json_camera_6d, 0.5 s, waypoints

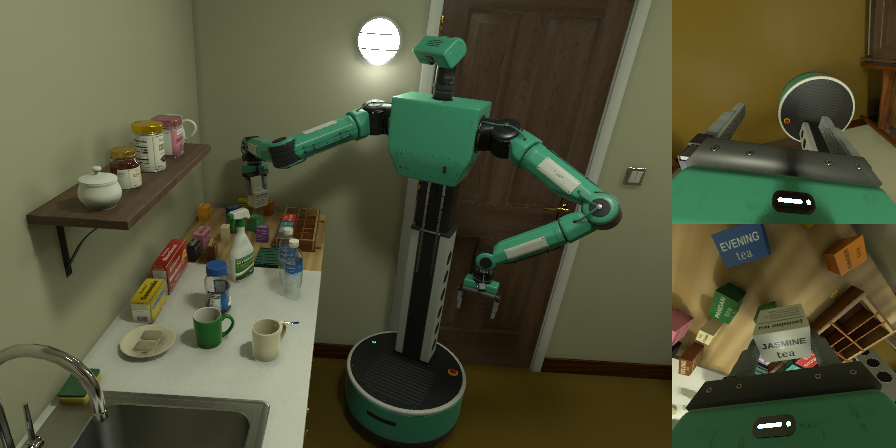R -351 -147 2091, 6 96 29, 68 -25 69, 71. L 498 305 1662, -6 91 41, -87 -24 42, 110. Base. Camera 1804, 6 -91 -41
{"right": {"position": [-0.351, -0.147, 2.091], "rotation": [-0.730, -0.154, 0.666, 0.680, -0.252, 0.688], "gripper": 0.071}, "left": {"position": [0.498, 0.305, 1.662], "rotation": [-0.482, 0.332, -0.811, -0.875, -0.241, 0.421], "gripper": 0.110}, "base": [0.000, 0.000, 0.000]}

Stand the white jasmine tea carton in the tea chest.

{"right": {"position": [-0.218, -0.165, 2.157], "rotation": [-0.986, 0.063, 0.155, 0.118, -0.393, 0.912], "gripper": 0.063}, "left": {"position": [0.498, 0.305, 1.662], "rotation": [-0.482, 0.332, -0.811, -0.875, -0.241, 0.421], "gripper": 0.110}, "base": [0.000, 0.000, 0.000]}
